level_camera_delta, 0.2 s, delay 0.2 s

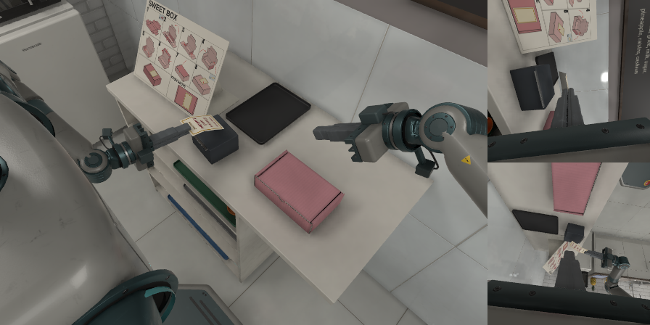R 164 502 449, -53 64 55, -72 0 -69, 0. L -170 667 613, 80 11 59, 8 -99 7, 0. Camera 819, 0 80 59, 100 0 0

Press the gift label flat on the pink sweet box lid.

R512536508485500485500 L583501471501496500499
